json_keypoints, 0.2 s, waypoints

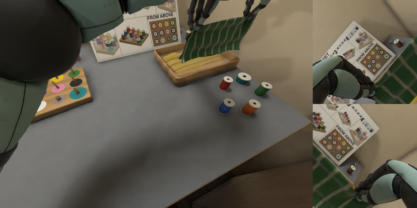R 749 -283 181, 21 10 -97, 89 40 23, 0, tips 10 34 105, 18 39 105, 3 43 107. L 673 -108 181, 22 7 -97, -92 -32 -23, 0, tips 13 -33 106, 18 -43 106, 3 -38 105. Base. Head 0 28. Camera 305 -2 314, 60 0 -80, 0 -100 0
{"right": {"points": [723.2, -295.4, 297.2, 739.7, -287.3, 178.2, 757.5, -279.3, 182.9], "thumb": [9.9, 33.6, 105.1], "index": [18.1, 39.4, 104.6], "middle": [3.4, 43.1, 106.7]}, "left": {"points": [645.9, -116.2, 297.5, 663.4, -111.2, 178.5, 681.8, -104.9, 183.1], "thumb": [13.0, -33.1, 105.7], "index": [18.5, -43.2, 105.9], "middle": [3.3, -38.4, 104.9]}, "base": [0.0, 0.0, 0.000], "head": [0.000, 0.489]}

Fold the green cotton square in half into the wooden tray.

{"right": {"points": [732.6, -291.5, 299.0, 749.7, -283.3, 180.1, 767.4, -275.3, 184.9], "thumb": [18.9, 74.5, 79.6], "index": [13.2, 14.3, 88.6], "middle": [4.3, 26.1, 96.7]}, "left": {"points": [655.0, -110.5, 299.3, 673.2, -105.3, 180.4, 692.0, -98.9, 185.3], "thumb": [19.0, -74.6, 80.2], "index": [13.5, -14.7, 88.9], "middle": [5.2, -26.3, 96.9]}, "base": [0.1, -0.1, 0.000], "head": [0.000, 0.497]}
